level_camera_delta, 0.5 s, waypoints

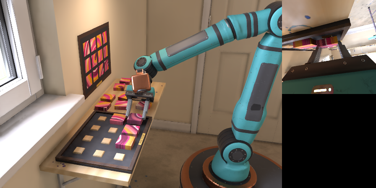R -18 489 851, -18 60 -78, 97 0 -23, 54. Camera 1372, 0 42 91, 100 0 0

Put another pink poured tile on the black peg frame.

R501513500500500500490
